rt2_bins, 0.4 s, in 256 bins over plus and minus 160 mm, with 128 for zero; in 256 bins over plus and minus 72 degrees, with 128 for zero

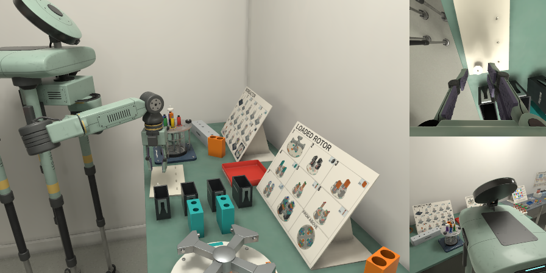R 561 -137 112, 0 1 -100, 99 12 0, 41. Base. Camera 910 -1120 624, -15 92 -36, 99 15 -3

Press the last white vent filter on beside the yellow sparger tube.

0 130 114 121 128 128 129 168 128 128 128
